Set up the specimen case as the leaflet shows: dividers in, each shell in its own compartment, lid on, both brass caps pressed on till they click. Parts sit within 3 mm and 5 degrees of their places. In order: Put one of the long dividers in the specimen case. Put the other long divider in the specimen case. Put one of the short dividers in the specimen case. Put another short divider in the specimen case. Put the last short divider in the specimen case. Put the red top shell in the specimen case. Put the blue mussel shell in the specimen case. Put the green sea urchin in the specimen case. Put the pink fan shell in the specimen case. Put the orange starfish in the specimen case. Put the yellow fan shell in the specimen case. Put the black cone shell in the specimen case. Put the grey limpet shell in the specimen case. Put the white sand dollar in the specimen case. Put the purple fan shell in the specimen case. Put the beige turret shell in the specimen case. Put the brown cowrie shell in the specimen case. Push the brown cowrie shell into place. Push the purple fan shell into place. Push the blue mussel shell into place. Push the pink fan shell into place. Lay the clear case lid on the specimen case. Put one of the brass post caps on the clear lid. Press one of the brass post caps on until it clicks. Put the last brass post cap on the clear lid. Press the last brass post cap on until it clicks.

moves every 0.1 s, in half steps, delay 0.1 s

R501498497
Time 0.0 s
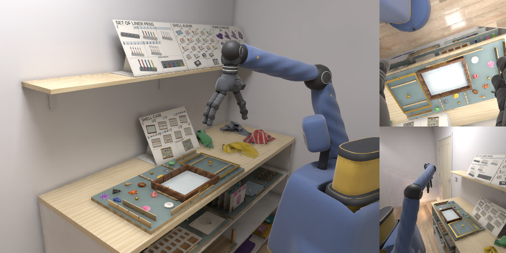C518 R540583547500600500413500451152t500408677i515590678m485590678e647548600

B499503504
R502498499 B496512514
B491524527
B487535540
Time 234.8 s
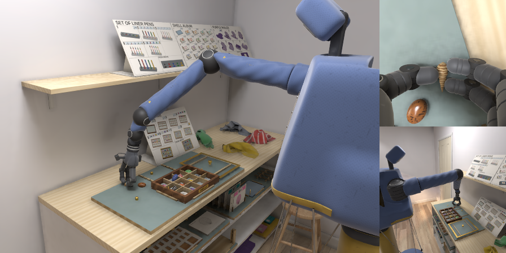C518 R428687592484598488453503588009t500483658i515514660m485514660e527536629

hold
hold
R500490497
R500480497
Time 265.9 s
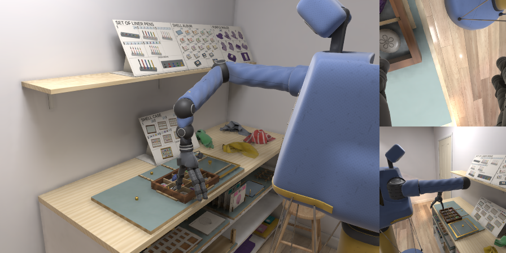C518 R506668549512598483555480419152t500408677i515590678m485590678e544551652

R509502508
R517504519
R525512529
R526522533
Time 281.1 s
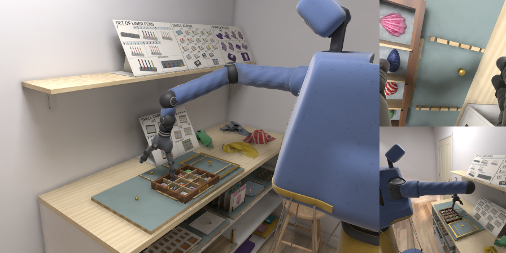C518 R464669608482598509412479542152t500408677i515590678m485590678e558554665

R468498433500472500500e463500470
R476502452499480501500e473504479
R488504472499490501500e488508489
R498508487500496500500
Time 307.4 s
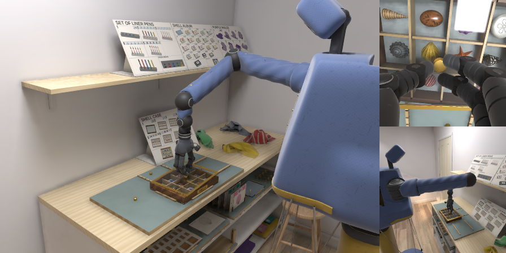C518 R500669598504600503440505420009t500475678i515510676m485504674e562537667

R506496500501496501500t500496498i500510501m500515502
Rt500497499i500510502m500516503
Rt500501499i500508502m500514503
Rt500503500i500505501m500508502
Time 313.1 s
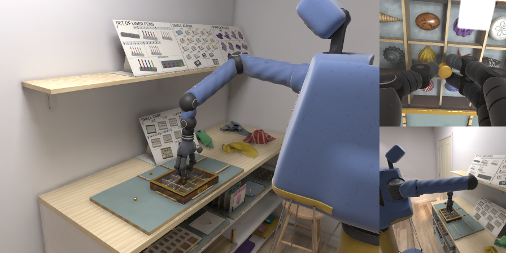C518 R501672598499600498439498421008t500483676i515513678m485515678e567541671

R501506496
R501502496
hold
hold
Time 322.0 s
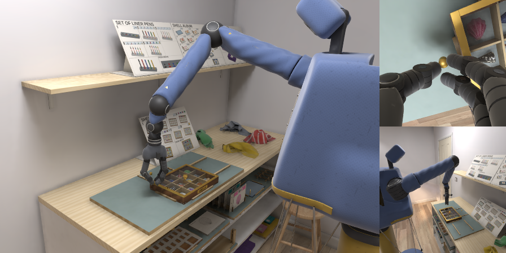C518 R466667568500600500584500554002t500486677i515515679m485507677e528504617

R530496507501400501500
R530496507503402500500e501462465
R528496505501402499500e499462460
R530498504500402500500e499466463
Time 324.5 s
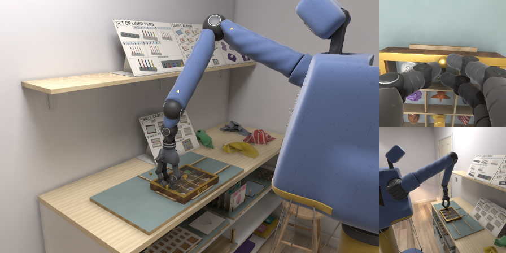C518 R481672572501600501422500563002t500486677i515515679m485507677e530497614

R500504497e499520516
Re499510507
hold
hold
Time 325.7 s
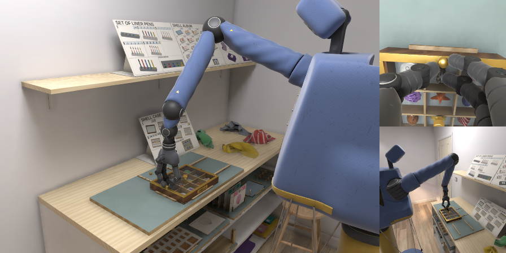C518 R481673572501600501422500562009t500483676i515518678m485511677e530499616

Ri500499500m500504501
Rm500504501
hold
Ri500499500
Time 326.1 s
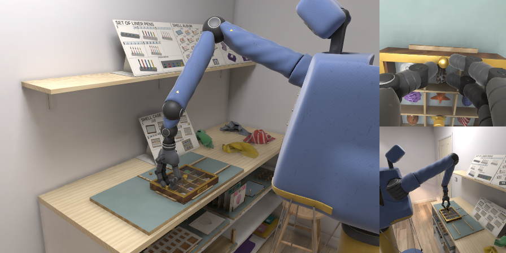C518 R481673572501600501422500562014t500481677i515518678m485516678e530499616

hold
R500496497
R500488497
R499480499
R492478500
R483482503499500501500
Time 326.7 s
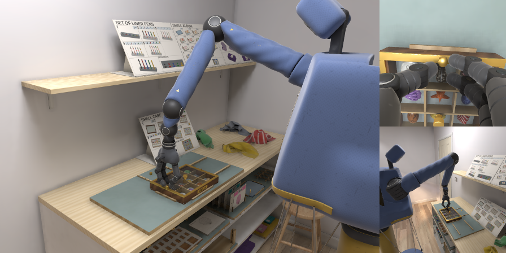C518 R481671572500600501422500562014t500481677i515518678m485517678e531498616

R479492505
R480500506
R489506503
R496506499
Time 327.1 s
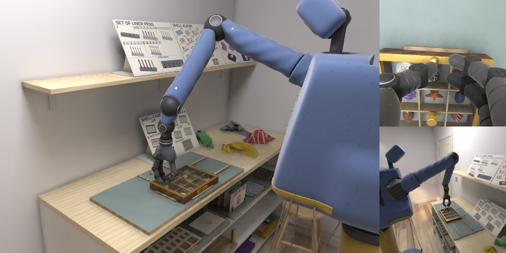C518 R477669574500600501422500562014t500481677i515518678m485517678e531497617

hold
hold
hold
R501506499500500500500
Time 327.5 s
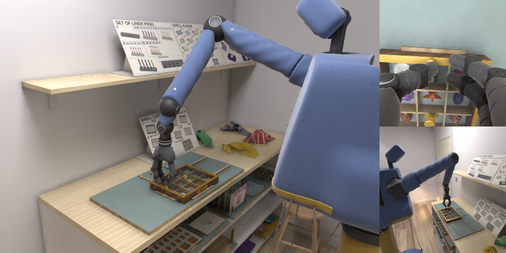C518 R476670574500600500422500562013t500481676i515518678m485517678e531498617

R501508499
R500512497t500499501
R500512497
R500512497t500498501
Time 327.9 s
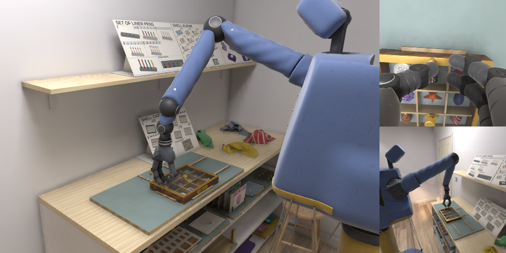C518 R476670574501600500422501562013t500482676i515518678m485517678e530499617

hold
Rt500497502
hold
R500510497
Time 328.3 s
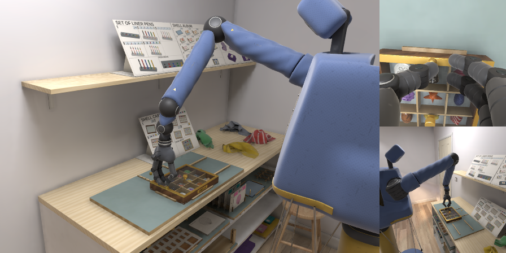C518 R476670574501600500421501562012t500482675i515518678m485517678e530499617

R500502497t500497503
R503492497
R515490493t500496502
R528492488t500498501
R528502488t500501499
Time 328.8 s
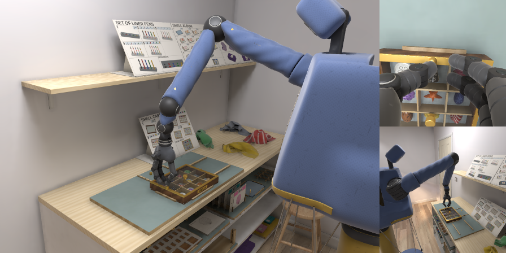C518 R477669573501600500422500562015t500480678i515518678m485517678e531498617

R521514490
R511520494
R503518497t500501499
hold
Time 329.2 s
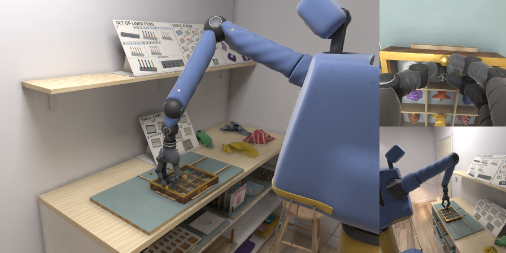C518 R482672572500600500422500562014t500480677i515518678m485517678e531499618

hold
hold
Rt500504500i500499500m500497501
Rt500505500m500496500
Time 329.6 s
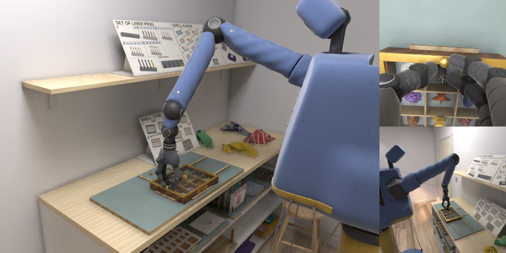C518 R481673572500600500422500562014t500481677i515518679m485517678e530500618

R500500497t500505500m500495500
Rt500505500m500494500
Rt500505500m500495500
Rt500500499m500495500
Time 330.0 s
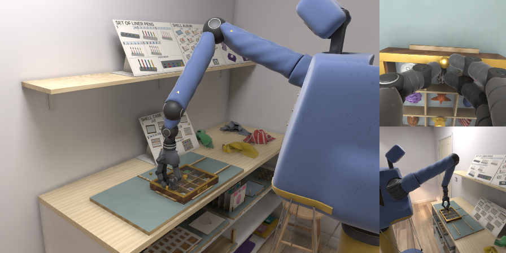C518 R481673572500600500422500562006t500486677i515518679m485512678e530500618

Rt500502499i500497499m500499499
Rt500505498i500494498m500498499
Rt500508497i500492497m500497498
Rt500505498i500495498m500499499
Ri500495498
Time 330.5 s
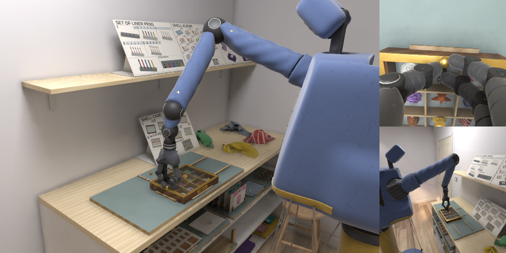C518 R481673572500600500422500562001t500488676i515517678m485507677e530500618

hold
Ri500494498
Rt500505498m500499500
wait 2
R501494499
hold
R500494497i500493498
Rt500505498
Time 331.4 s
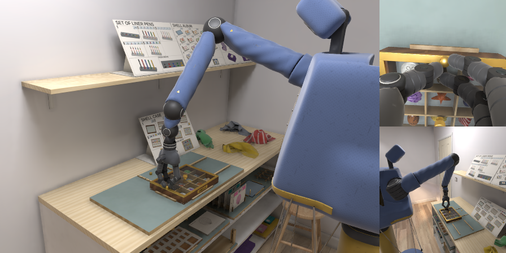C518 R481673572500600500422500562000t500489676i515517678m485506676e531500618

hold
Rt500503499i500495499
Rt500502499i500497499
Rt500501500i500499500
Rt500499500i500501500m500501500
Rt500498500i500502500m500502500
Rt500496500i500503500m500504500
Rt500495500i500504499m500505500
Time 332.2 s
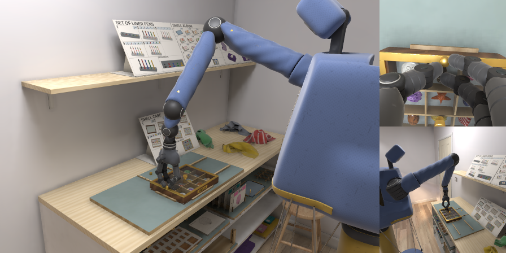C518 R481673572500600500422500562001t500488676i515518678m485507676e531499618

hold
Rt500496500i500501500m500506501
Ri500497500m500506501
Rm500505501
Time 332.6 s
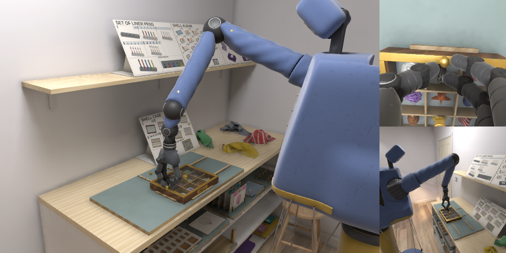C518 R481673572500600500422500562011t500483676i515521678m485513677e531500618

Rt500499501
hold
hold
R500484500500502500500t500498500i500501500m500503500
R496470507500506500500
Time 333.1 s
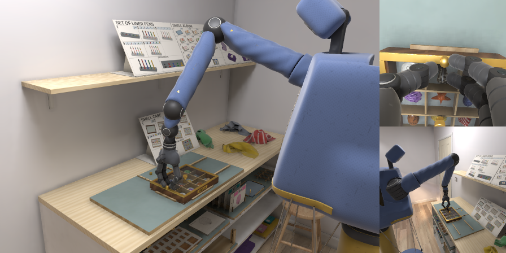C518 R481673572500600500422500562013t500482677i515518678m485516678e531500618

R482466533500520500500e526512553
R470472563500538500500e532530573
R457486591500554500500e533544579
R447494604500562500500e534568588
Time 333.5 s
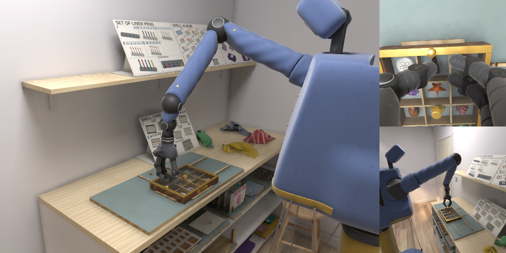C518 R478667580500600500432500573016t500480677i515519678m485519678e536500627

R446500611500564500500e537590594
R446500611500564500500e530576570
R445500611501566501500e521564548
R445502606503564500500e516570541
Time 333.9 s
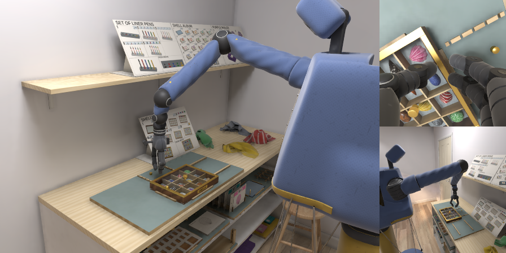C518 R466667603501600499473501596017t500480677i515519678m485519678e543515645

R458522584503550500500e505574527
R469542561501536501500
R484544531503520503500
R495534509
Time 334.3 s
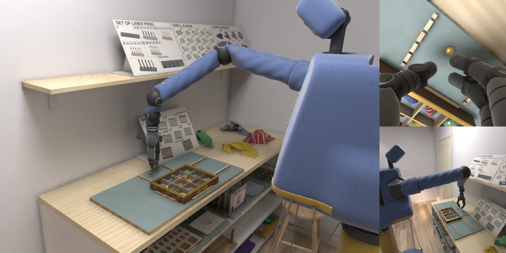C518 R457672623501600499512501599017t500480677i515519678m485519678e545528651

R500516497
R501504496501500501500
hold
R500498497500500500500
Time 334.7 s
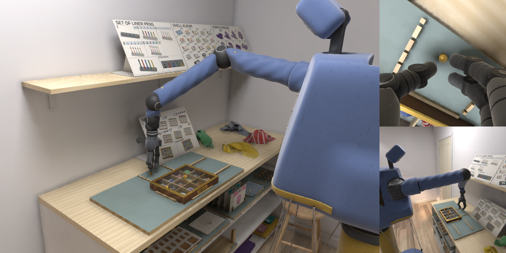C518 R456677624500600500515500599017t500480677i515519678m485519678e545532651

hold
R500498497
R503506494
R504514493
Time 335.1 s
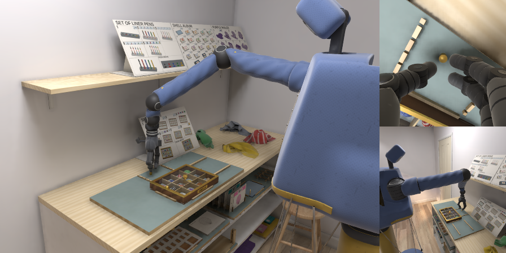C518 R456677625500600500515500599017t500480677i515519678m485519678e545532651

R503524494
R500528497
R500524497
R501514499
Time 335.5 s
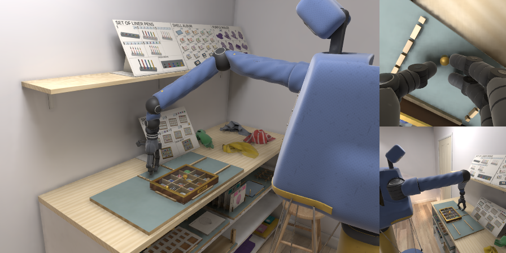C518 R456682624500600500515500599017t500480677i515519678m485519678e544535651

R501504499
hold
hold
R503498497
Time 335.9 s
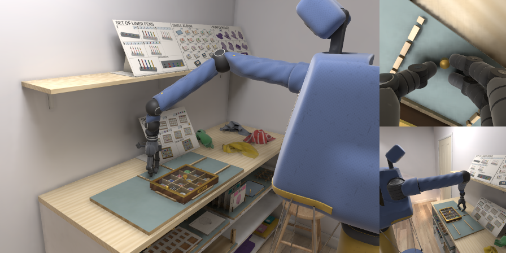C518 R456684624500600500515500599017t500480676i515519678m485519678e543537651

R503496497
hold
Rt500499500
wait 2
Rt500505500i500495500m500496500
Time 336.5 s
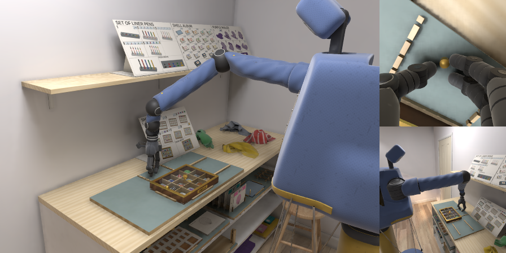C518 R456684624500600500515500599017t500479677i515519678m485519678e544537651

Rt500505500
Rt500505500
Rt500505500i500495500m500496500
Rt500499500i500500499m500496501
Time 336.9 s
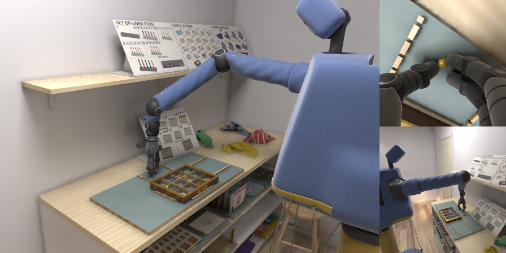C518 R456684624500600500515500599009t500483677i515515678m485516678e544537651

Rt500499500i500500499
Ri500500499m500495500
Rm500494500
Rt500502499m500499499
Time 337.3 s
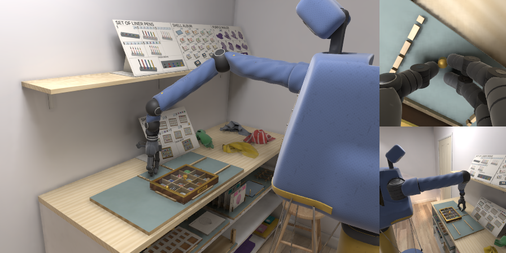C518 R456684624500600500515500599008t500483677i515515678m485511678e544537651

Rt500505498i500498499m500498498
Rt500506498i500497499
hold
Rt500503499i500496499
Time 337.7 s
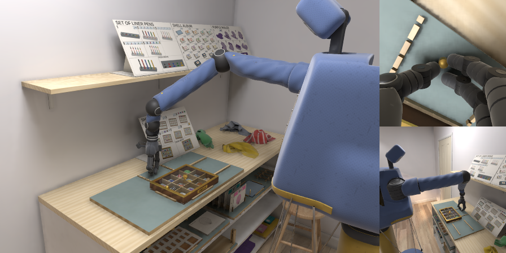C518 R456684624500600500515500599004t500485676i515516678m485508676e544537651

hold
hold
R500490497
R500480497i500495498
R501460499
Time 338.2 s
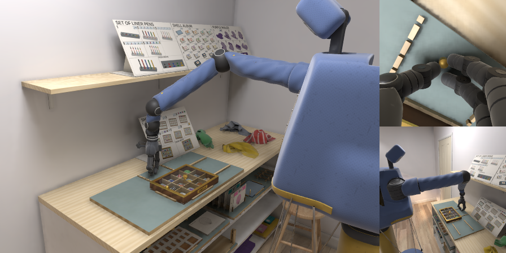C518 R456683624500600500515500599003t500486676i515516678m485508676e544536651

R503444497500504500500
R511436497500526500500
R524436498500552500500
R534456499499576499500
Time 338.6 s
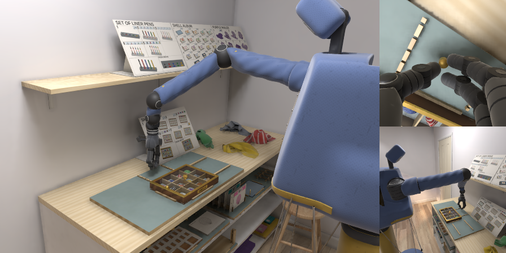C518 R457673624500600500523500597003t500486676i515515678m485508676e547530653

R541478498499590499500
R544494498499594499500e532530533
R544498498499596499500e533528532
R542498496499596499500
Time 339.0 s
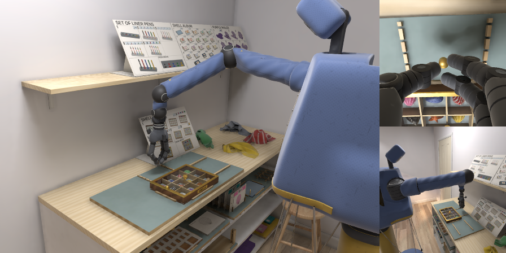C518 R465667624500600500576500565003t500486676i515515678m485508676e555532661

R542498496499596499500
R544496498499596499500
R541498498500594500500
R541500498500592497500e530526523
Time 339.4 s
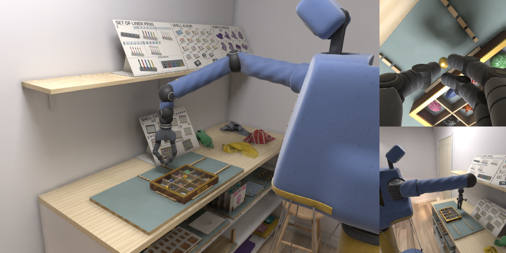C518 R474667624500600499600500499003t500486676i515515678m485508676e564539669

R540498496499592499500e530524521
R540496496499592499500e530524521
R542496496499592499500
R542496499500592500500
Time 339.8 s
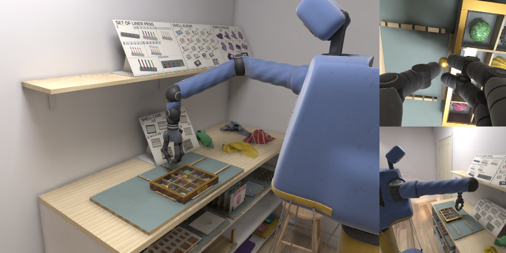C518 R483667624500600499576500435003t500486676i515515678m485508676e571544674

R542502496499592499500
R541498498499592499500
R541498498499592499500
R541498498499592499500e531512516
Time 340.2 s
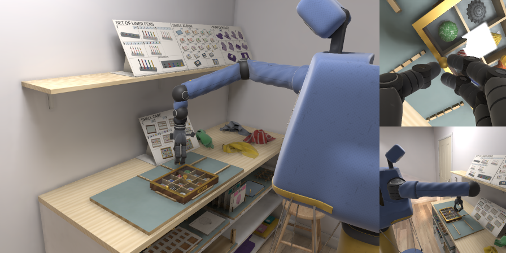C518 R492667624499600500518500402003t500486676i515515678m485508676e579550679

R540496496499592499500
R540496496499592499500
R542498496499592499500
R542498499499592499500e531516514
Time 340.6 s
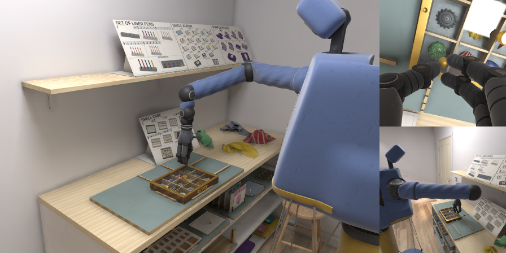C518 R501667624499600500451499413003t500486676i515515678m485508676e586553682

R540496496500592500500e530512512
R540498496500590500500e530500512
R541498498499588499500e526482511
R541496498499588499500
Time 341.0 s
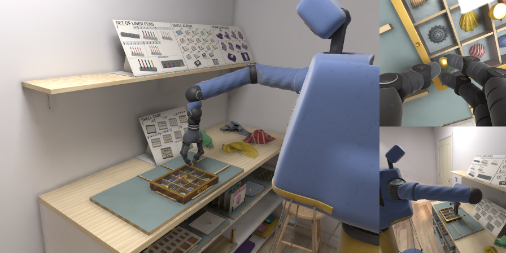C518 R509667624499600500407499464003t500486676i515515678m485508676e593555685

R541496498499590499500e533500512
R541500498499590499500e526482511
R538500498499588499500e524478509
R530506498499570499500
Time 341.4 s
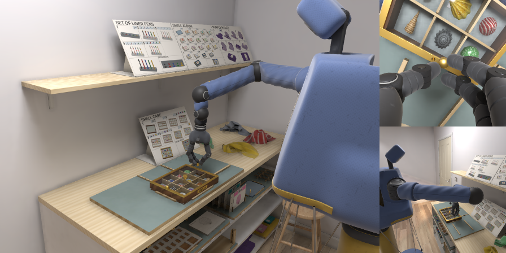C518 R518667624500600500404500529003t500486676i515515678m485508676e599552687

R520516497500542500500
R508514497500520500500
R503504497
hold
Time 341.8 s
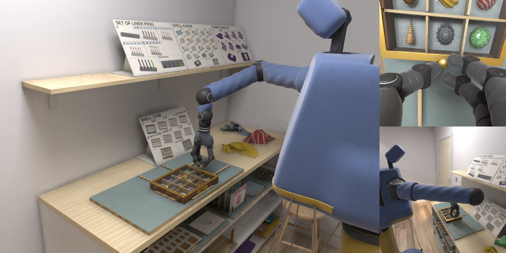C518 R523670624500600500421500562003t500486676i515515678m485508676e602553688

hold
R501502499501500501500
R500506500500502503500
R500504500500502503500
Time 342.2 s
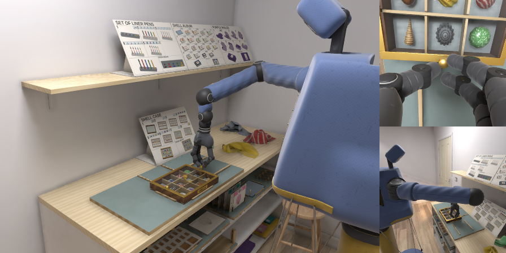C518 R523671625499600500422499562003t500486676i515515678m485508676e602553688

R501502499
R500504497
R500504497
Re489464497
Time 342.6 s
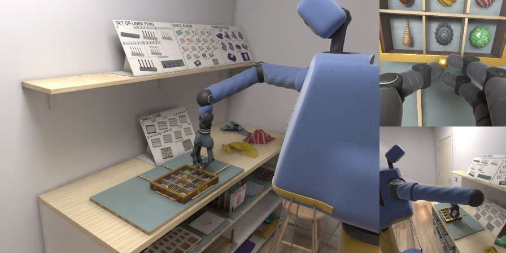C518 R523672625499600500422499563003t500486676i515515678m485508676e603554689

Re489460497
Re491468497
R501498496
hold
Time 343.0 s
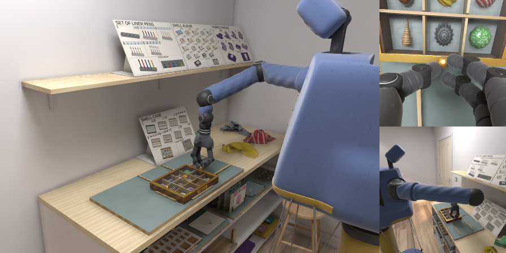C518 R523672625498600500422499563003t500486676i515515678m485508676e602553688

R501502496501500501500
R503504497503498503500e499476501
Re497476500
R500496497501500501500
hold
